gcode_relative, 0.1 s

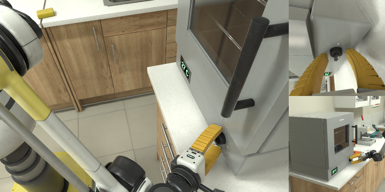R 299 -689 930, 97 -13 -22, -25 -25 -93, 50. Camera -73 -712 1465, 56 39 -73, 53 -84 -4

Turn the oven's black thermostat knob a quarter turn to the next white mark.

G91 G1 X-5.3 Y0.4 Z2.0 A0.0 B0.0 C0.0 S59.6
